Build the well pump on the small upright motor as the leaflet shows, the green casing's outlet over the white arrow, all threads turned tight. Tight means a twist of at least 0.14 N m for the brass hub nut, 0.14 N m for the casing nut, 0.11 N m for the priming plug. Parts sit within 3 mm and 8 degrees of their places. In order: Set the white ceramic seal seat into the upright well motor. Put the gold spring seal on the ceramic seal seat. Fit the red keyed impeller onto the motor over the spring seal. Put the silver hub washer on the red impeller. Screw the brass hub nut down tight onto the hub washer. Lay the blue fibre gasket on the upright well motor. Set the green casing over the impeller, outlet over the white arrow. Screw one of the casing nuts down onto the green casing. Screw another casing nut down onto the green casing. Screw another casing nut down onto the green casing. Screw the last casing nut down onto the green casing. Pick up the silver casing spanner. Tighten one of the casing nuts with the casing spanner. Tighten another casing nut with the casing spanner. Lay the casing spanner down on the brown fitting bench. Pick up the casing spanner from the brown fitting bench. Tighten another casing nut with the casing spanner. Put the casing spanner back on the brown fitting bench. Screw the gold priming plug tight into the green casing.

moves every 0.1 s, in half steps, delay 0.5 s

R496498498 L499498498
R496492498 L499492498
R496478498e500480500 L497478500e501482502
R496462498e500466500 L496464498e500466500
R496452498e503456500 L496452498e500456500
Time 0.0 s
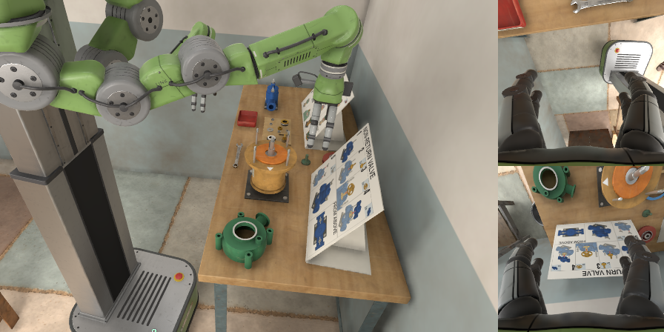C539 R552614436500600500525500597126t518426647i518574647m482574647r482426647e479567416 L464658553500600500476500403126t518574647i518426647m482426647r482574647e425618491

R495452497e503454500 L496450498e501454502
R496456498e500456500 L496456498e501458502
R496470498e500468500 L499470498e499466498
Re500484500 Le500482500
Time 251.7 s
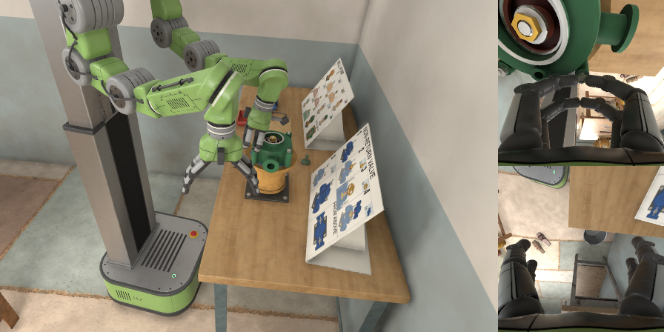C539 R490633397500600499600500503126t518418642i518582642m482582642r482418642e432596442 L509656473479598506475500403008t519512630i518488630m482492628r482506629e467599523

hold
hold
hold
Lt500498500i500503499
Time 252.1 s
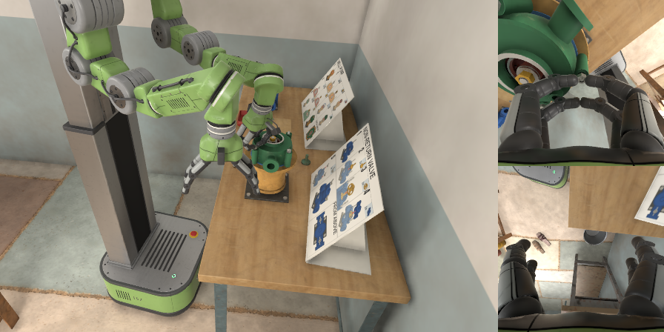C539 R490633397500600499600500503126t518418642i518582642m482582642r482418642e432596442 L511656475491598520410501456008t519512630i518488630m482492628r482506629e465593521

L497500503500494500500t500499500i500501500m500501500r500499500
L493496501500454500500t500501500i500499500m500499500r500501500
L489492496498410501500t500502500i500498500m500498500r500502500
L488494492498390501500t500503500i500497500m500497500r500503500e515510505
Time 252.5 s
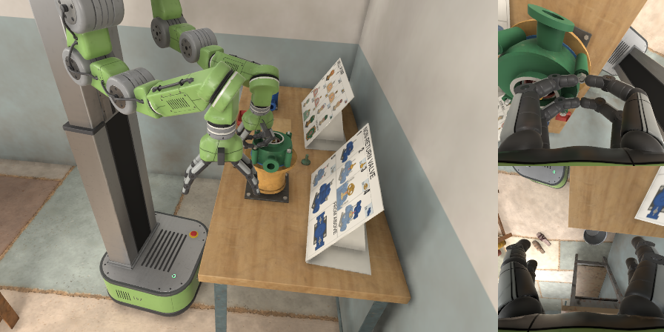C539 R490633397500600499600500503126t518418642i518582642m482582642r482418642e432596442 L512656476495597522403500475008t519512630i518488630m482492628r482506629e464592521

L489496491500384500500t500503500i500497500m500495501r500507501e511516509
L492498491500384500500m500495501r500507501
L494498490498386501500m500496501r500506501
L495498488498386501500i500499500m500497501r500503501
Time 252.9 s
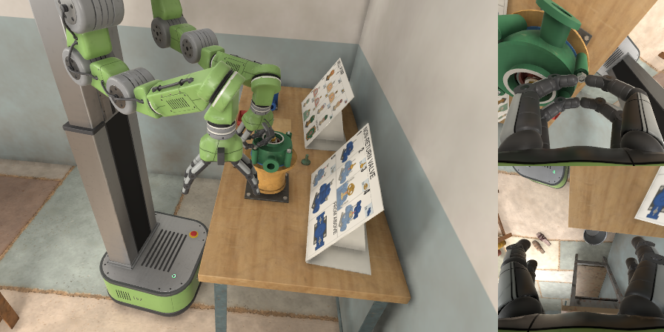C539 R490633397500600499600500503126t518418642i518582642m482582642r482418642e432596442 L510655475488597518418500443009t519513630i518487630m482491628r482507629e466593521

L499498487498386501500m500498501
L504500489498384501500
L508500491498384501500
L509500492498386501500r500501500
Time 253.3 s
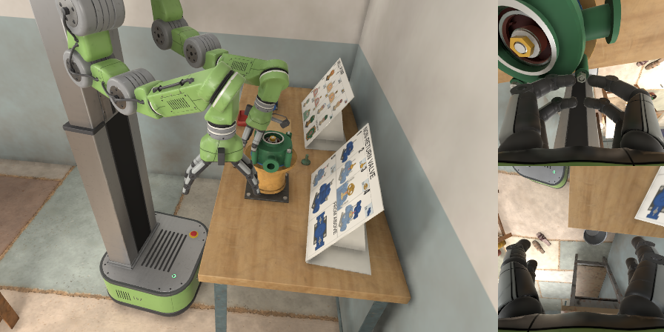C539 R490633397500600499600500503126t518418642i518582642m482582642r482418642e432596442 L509655472478597502491500400015t519516630i518485631m482486629r482514630e467600524

L512498495498386501500
L511498498498384501500
L511500501498384501500
L513500502499384498500
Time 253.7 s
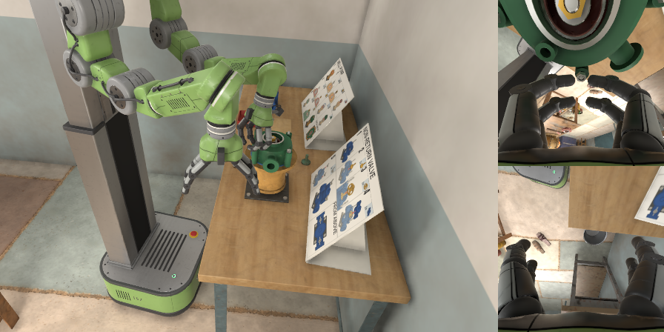C539 R490633397500600499600500503126t518418642i518582642m482582642r482418642e432596442 L510655468484597483570499429016t519516630i518484631m482484630r482515630e463611529

L514498507499384498500
L511498509498386501500
L511500512498386501500
L508498515499386498500
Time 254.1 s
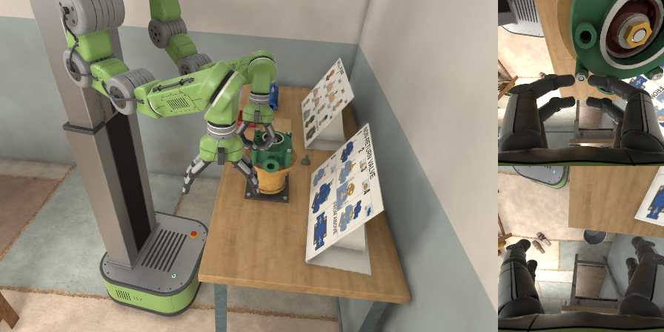C539 R490633397500600499600500503126t518418642i518582642m482582642r482418642e432596442 L513655467502597476600500508016t519516630i518484631m482484630r482516630e458619532

L503498516499384498500
L500500516500384500500
L498502515500386500500t500497500i500503500m500502500r500497500
L493504517500386500500t500495500i500505500m500504500r500495500
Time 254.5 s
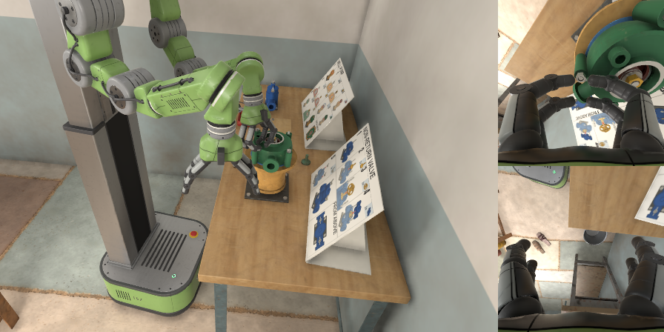C539 R490633397500600499600500503126t518418642i518582642m482582642r482418642e432596442 L517655469520597485558500581016t519516630i518484631m482484630r482516630e456622531

L492506515500392500500i500505500m500504500
L495504510500434500500t500496500i500502500m500504500r500495500
L497504505500486500500t500499498i500505498m500504498r500496498
L502502499500546500500t500498498
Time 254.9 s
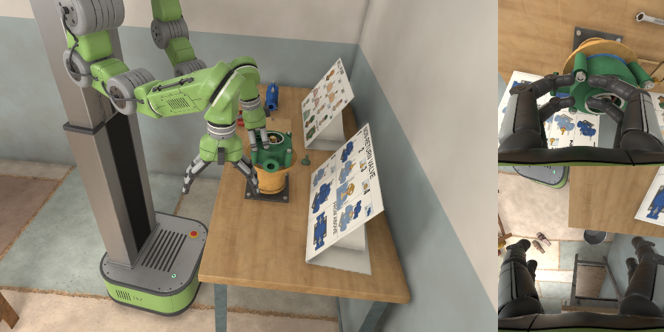C539 R490633397500600499600500503126t518418642i518582642m482582642r482418642e432596442 L517655473525597506475500597015t519516630i518484631m482485630r482516630e457620526

L505502493500594500500r500498498
L502502490500614500500i500504498
L501502489502618499500
L498502489502620499500e488508532
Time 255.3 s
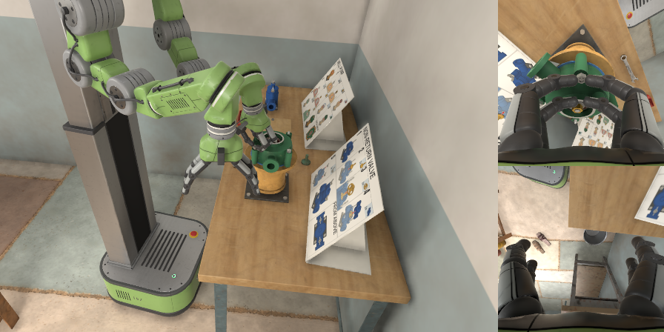C539 R490633397500600499600500503126t518418642i518582642m482582642r482418642e432596442 L516656474519597517432501573008t519512630i518488630m482489630r482510630e459618522

L494502490499620498500e491502529
L491502489499618498500
L488502492499618498500
L486502496500620500500
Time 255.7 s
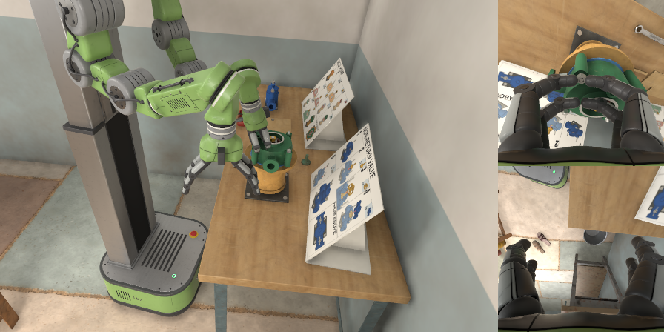C539 R490633397500600499600500503126t518418642i518582642m482582642r482418642e432596442 L518656471525597500500500600008t519512630i518488630m482491628r482508628e456622528

L485502498500618500500
L484502500499618498500
L484502503499618498500
L484502506499620498500
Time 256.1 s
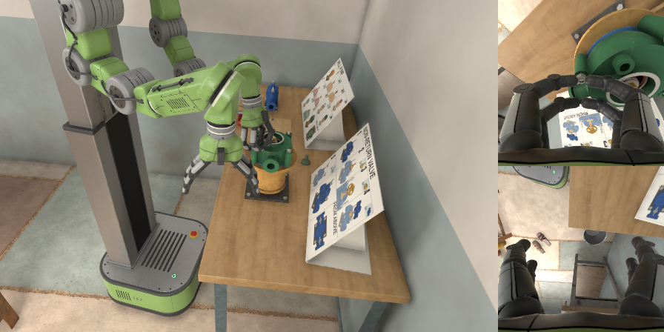C539 R490633397500600499600500503126t518418642i518582642m482582642r482418642e432596442 L516656468517597481577500564008t519512630i518488630m482491628r482508628e456622533

L487502509498620501500
L486502512498618501500
L489502515499618498500
L492502515499620498500
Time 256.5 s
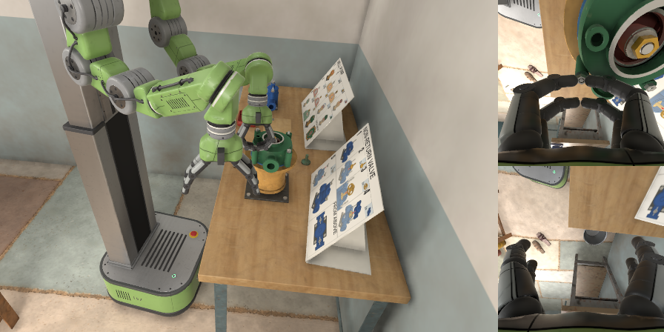C539 R490633397500600499600500503126t518418642i518582642m482582642r482418642e432596442 L512656467496597476598500483008t519512630i518488630m482491628r482508628e460618532

L493502517500620500500
L497502518500618500500
L499502517500616500500
L503502516500618500500
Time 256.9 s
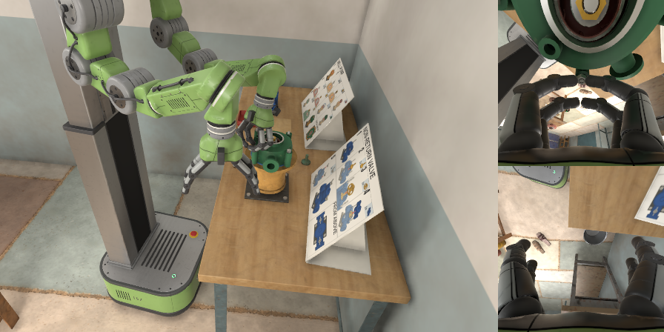C539 R490633397500600499600500503126t518418642i518582642m482582642r482418642e432596442 L509656469479597488550500413008t519513630i518488629m482491628r482508628e465609527

L506502516501618502500
L509500513501618502500
L509502511500610500500
L504502507500568500500
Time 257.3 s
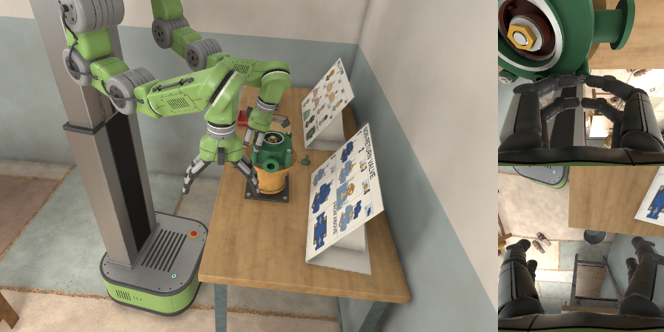C539 R490633397500600499600500503126t518418642i518582642m482582642r482418642e432596442 L509656473478597509465500406008t519513630i518488629m482491628r482508628e468598522

L500502506500524500500
hold
hold
L498500504t500499500i500502500
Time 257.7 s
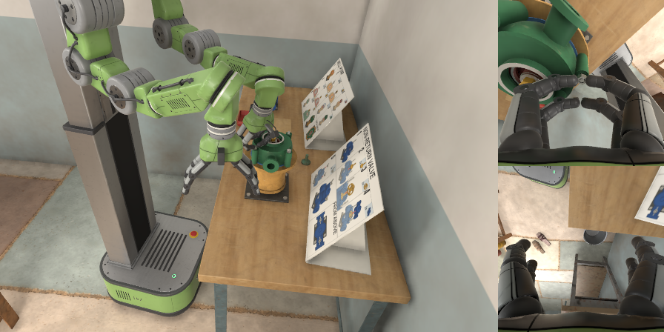C539 R490633397500600499600500503126t518418642i518582642m482582642r482418642e432596442 L512656475492597523406501466008t519513630i518488629m482491628r482508628e466592519

L495498504500492500500t500499500i500501500
Re502502499 L491496502500452500500t500501500i500499500m500499500r500501500e513494497
L487492498498408501500t500502500i500498500m500498500r500502500
L489494494498388501500t500503500i500497500m500497500r500503500
L491496489498386501500m500495501r500506501
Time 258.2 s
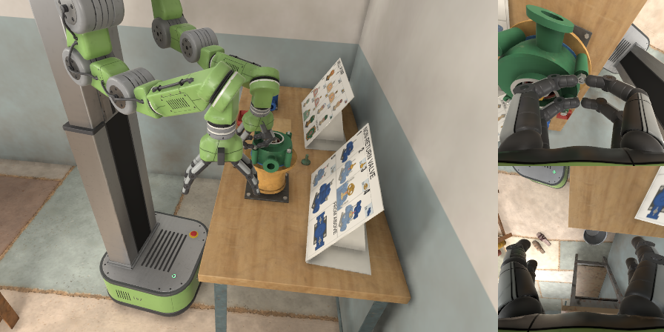C539 R490633397500600499600500503126t518418642i518582642m482582642r482418642e432596442 L512656476495597524403501476008t519513630i518488630m482491628r482508628e465592519

L491498489498386501500m500495502r500505502
L492498488498384501500i500499501r500504502
L498498489498384501500
L501498489498386501500t500501501r500502501
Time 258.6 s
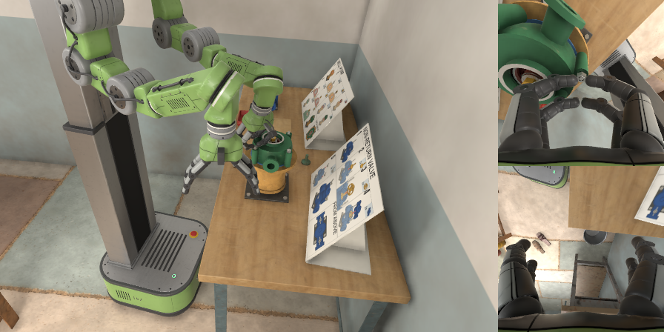C539 R490633397500600499600500503126t518418642i518582642m482582642r482418642e432596442 L510655475484597519425500434011t519514630i518487630m482490628r482509628e468593520

L502500490498386501500
L506500492498386501500
L509500492498386501500
L512498492498384501500
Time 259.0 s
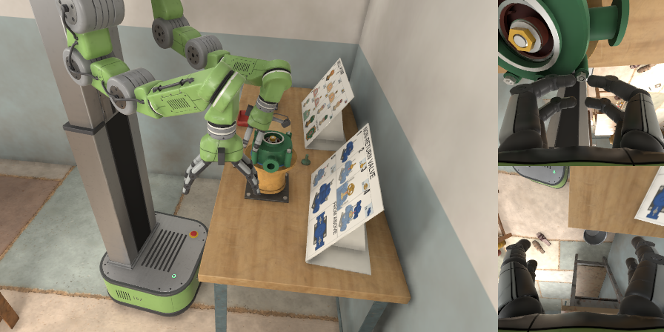C539 R490633397500600499600500503126t518418642i518582642m482582642r482418642e432596442 L509655471475597499502500400014t519515630i518485630m482485630r482515630e467603525

L511498498498384501500
L513498502498384501500
L512500505498384501500
L512500505499386498500
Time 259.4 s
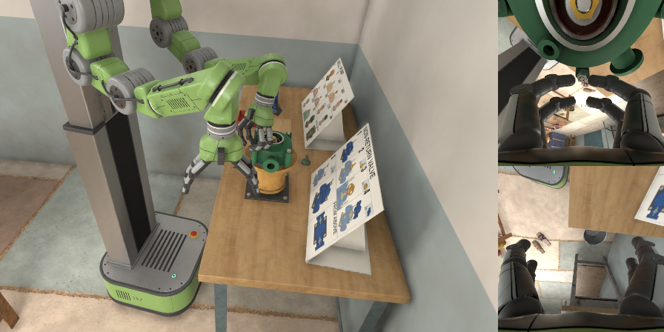C539 R490633397500600499600500503126t518418642i518582642m482582642r482418642e432596442 L510655468484597479577499437016t519516631i518484631m482485630r482516631e462614531

L512498508499386498500
L509498511498384501500
L506498513498384501500
L503500516500384500500
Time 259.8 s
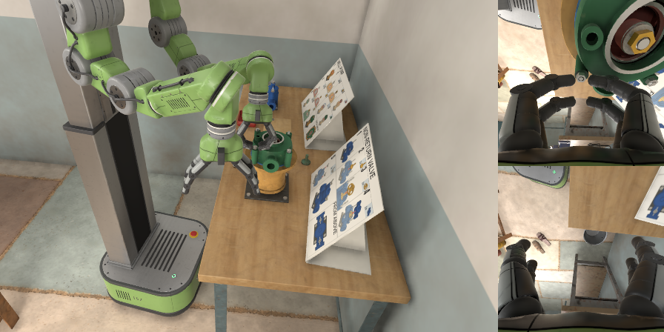C539 R490633397500600499600500503126t518418642i518582642m482582642r482418642e432596442 L514655467505596473598500519016t519516631i518484631m482485630r482516631e457621534

L500500516500384500500
L496502517500386500500t500496500i500503500m500502501r500497500
L493504517502386499500t500494500i500505500m500505501r500495500
L493506514502392499500i500505500m500505500r500495500
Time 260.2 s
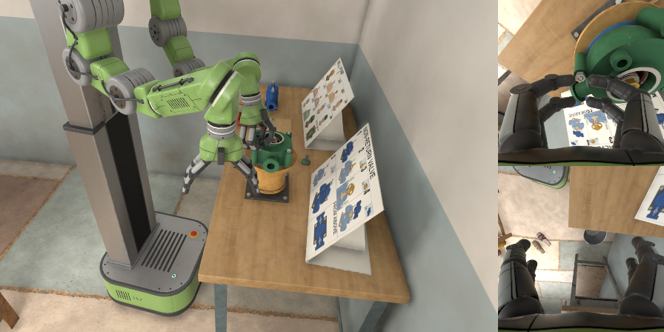C539 R490633397500600499600500503126t518418642i518582642m482582642r482418642e432596442 L517655469524596486549500587016t519516631i518484631m482485630r482516631e454622532

L495504510499434498500t500500499i500503499m500502499r500498499
L497504505500486500500t500498497i500504497m500503497r500496497
L503504500500546500500
L505502496500592500500t500496498i500505498m500504498r500496498
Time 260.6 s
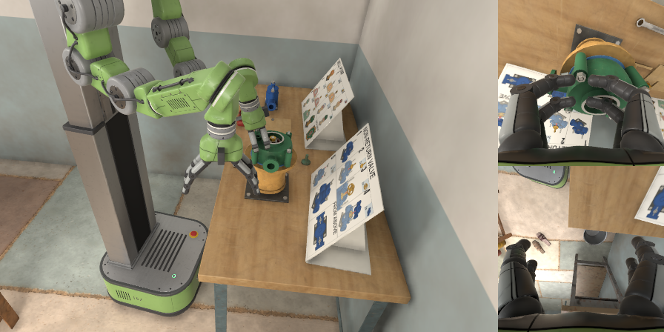C539 R490633397500600499600500503126t518418642i518582642m482582642r482418642e432596442 L517655473526596510464500593012t519514631i518486631m482485631r482515631e457620524

L503500492500614500500
L501500489502618499500i500506498m500503499
L498502489502618499500t500496498i500507498r500498499
L494502490500618500500m500502499
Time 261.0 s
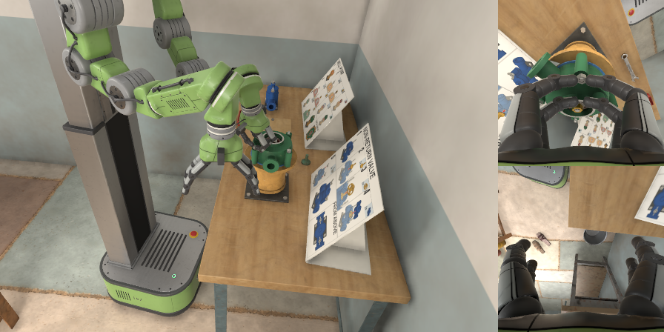C539 R490633397500600499600500503126t518418642i518582642m482582642r482418642e432596442 L516656474522596518435501576009t519513630i518488629m482490629r482510629e458619523

L492502491499618498500t500495498i500508497m500502499r500498499
L491502492499618498500t500494497i500509497m500503499r500497499
L488502495499618498500i500510496m500504498r500496498
L485502498499618498500t500493496
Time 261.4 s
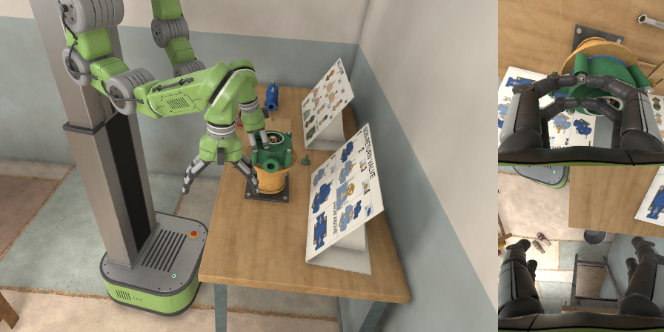C539 R490633397500600499600500503126t518418642i518582642m482582642r482418642e432596442 L517656471528596497512500599009t519512630i518487630m482493628r482508628e454623530

L484502500500618500500i500511494m500505497r500495497
L484502503500618500500t499492495i500512494
L485502508499620498500m500506497r500494497
L487502509499618498500m500505497r500495497
